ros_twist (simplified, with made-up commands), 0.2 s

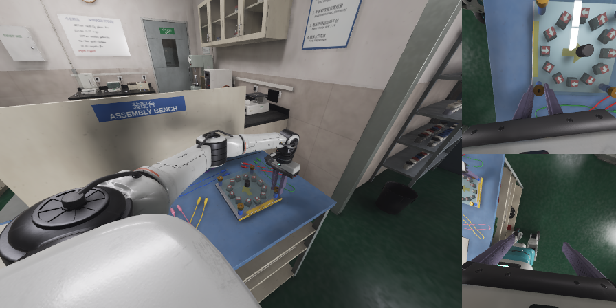R 335 -163 525, 0 0 -100, 0 -100 0, 128. L 598 363 63, 0 0 -100, -5 100 0, 27. Base. Head 54 32. Camera 123 72 576, 50 68 -53, 81 -59 0

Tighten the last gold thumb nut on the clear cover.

right_twist: {linear: {x: 0.000, y: 0.000, z: 0.000}, angular: {x: 0.00, y: 0.00, z: 0.00}}
right_gripper: {position: 0.128}
left_twist: {linear: {x: 0.000, y: 0.000, z: 0.000}, angular: {x: 0.00, y: 0.00, z: 0.02}}
left_gripper: {position: 0.041}
cmd_vel: {linear: {x: 0.000, y: 0.000}, angular: {z: 0.00}}
head: {pan: 0.00, tilt: 0.00}
